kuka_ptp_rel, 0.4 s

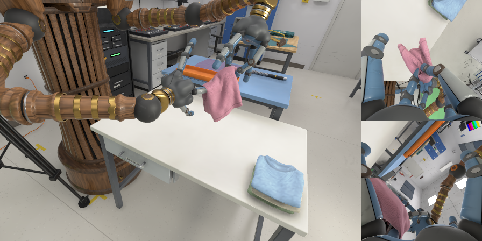R joints 43 79 -94 90 -8 47 79, 719 44 955, -7 100 -1, -9 1 100, 195, tips 0 -141 158, 125 0 171, 0 140 161, -110 0 179. L joints 17 96 -69 47 102 -101 -157, 861 66 1015, -8 -39 -92, 98 -21 0, 0, tips 0 9 180, 115 0 177, 0 -11 182, -116 0 177. Torso joints 113. Base. Camera 1063 -553 1231, -45 69 -57, 81 58 6

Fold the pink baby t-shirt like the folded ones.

R: PTP_REL {A1 -0.12, A2 -2.39, A3 0.94, A4 -0.66, A5 0.24, A6 0.72, A7 -2.05}
L: PTP_REL {A1 -0.93, A2 0.63, A3 0.08, A4 2.49, A5 -0.91, A6 -0.18, A7 3.37}
L: GRIP(0.0)
